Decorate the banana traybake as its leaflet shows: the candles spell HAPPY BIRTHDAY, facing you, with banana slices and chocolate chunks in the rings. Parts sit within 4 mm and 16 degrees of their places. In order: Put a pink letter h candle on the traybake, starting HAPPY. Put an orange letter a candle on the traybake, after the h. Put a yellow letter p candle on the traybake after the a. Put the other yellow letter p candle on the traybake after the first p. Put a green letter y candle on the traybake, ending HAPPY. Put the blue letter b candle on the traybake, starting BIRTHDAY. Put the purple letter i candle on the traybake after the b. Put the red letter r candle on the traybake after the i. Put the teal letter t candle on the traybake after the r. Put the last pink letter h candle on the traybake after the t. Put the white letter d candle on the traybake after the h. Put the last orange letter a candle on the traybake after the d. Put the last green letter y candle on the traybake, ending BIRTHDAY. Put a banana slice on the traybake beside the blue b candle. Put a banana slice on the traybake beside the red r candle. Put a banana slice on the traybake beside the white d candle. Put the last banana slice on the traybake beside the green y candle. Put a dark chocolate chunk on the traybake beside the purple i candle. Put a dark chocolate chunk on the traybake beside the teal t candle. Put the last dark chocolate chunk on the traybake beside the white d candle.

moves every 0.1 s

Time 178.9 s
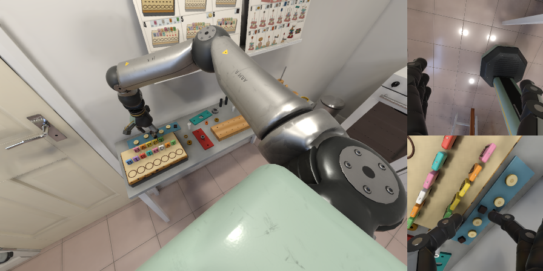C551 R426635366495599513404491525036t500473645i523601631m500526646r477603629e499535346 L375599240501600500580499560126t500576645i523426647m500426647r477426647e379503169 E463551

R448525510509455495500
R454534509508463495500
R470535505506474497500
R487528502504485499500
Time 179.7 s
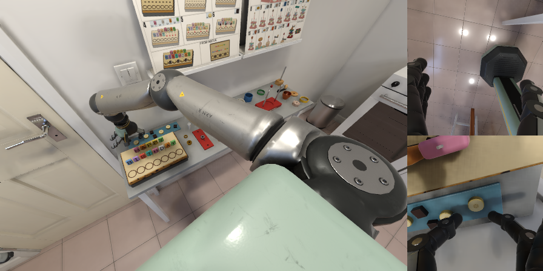C551 R405652370492597521406500465036t500473645i523601631m500526646r477603629e476551330 L375599240501600500580499560126t500576645i523426647m500426647r477426647e379503169 E463551

hold
hold
R503500500
hold
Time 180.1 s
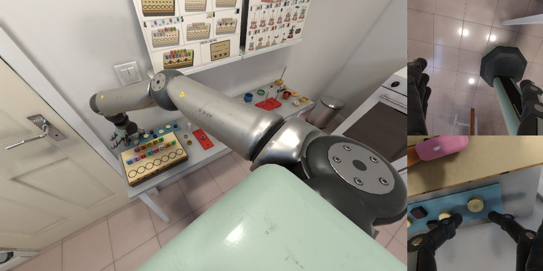C551 R406652371492597521406500465036t500473645i523601631m500526646r477603629e477551331 L375599240501600500580499560126t500576645i523426647m500426647r477426647e379503169 E463551

hold
hold
R500506498500504500500
R499512497500508500500
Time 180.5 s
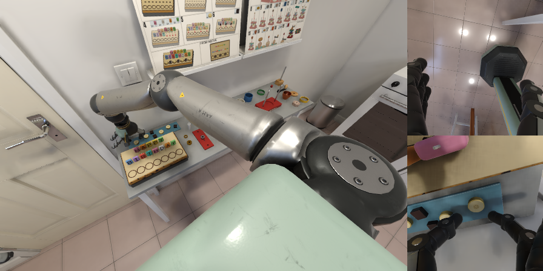C551 R405653371492597521406500467036t500473645i523601631m500526646r477603629e476553330 L375599240501600500580499560126t500576645i523426647m500426647r477426647e379503169 E463551

R500513497500506500500e490522486
R502511499
hold
R503501499
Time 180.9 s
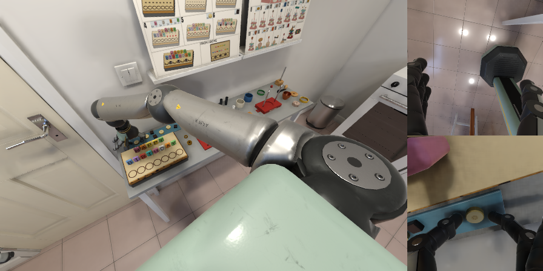C551 R405658370494597521404500472035t500473644i523601631m500526646r477603629e474559327 L375599240501600500580499560126t500576645i523426647m500426647r477426647e379503169 E463551

hold
R502500499500500500500
Rt500499501
hold
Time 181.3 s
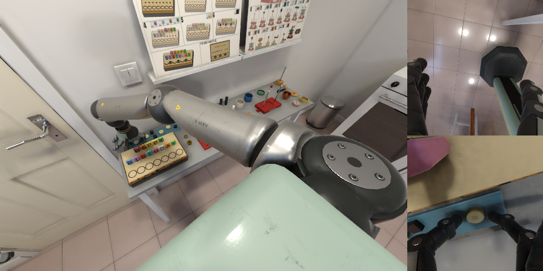C551 R405658370494597522404500472035t500473645i523601631m500526646r477603629e473559326 L375599240501600500580499560126t500576645i523426647m500426647r477426647e379503169 E463551

Rt500499501
R502502499
R502503499
Rt500498500
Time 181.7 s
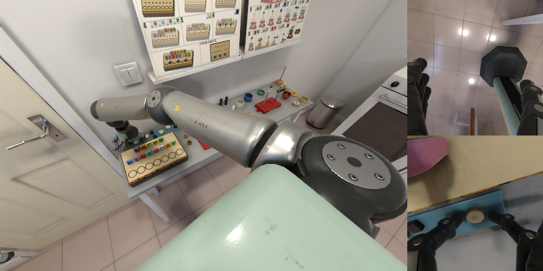C551 R405658370494597522404500472035t500473645i523601631m500526646r477603629e473560326 L375599240501600500580499560126t500576645i523426647m500426647r477426647e379503169 E463551

hold
hold
R502501500t500503500i500502498m500497500
R502499500t500504500m500496500
R502500500
